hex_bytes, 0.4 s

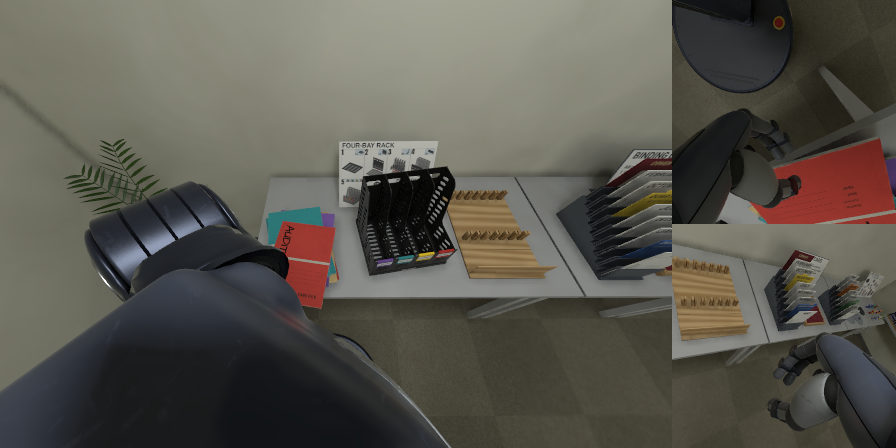R 595 314 9, -6 100 -6, 72 9 69, 22, tips 15 28 124, 23 65 125, 6 65 125, -10 40 66, -22 39 60. L -173 795 162, -5 46 89, -12 -88 45, 26, tips 15 -26 125, 24 -67 125, 6 -67 125, -10 -40 66, -21 -39 60. Base. Head 43 57. Camera 1625, 0 84 54, 100 0 0

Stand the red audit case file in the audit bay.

800800800800800800C558008008008008008008008008008008008008008008008576CC8D67FE66F9E6BAD800800800800800800800800800800800800800800800800800800800800
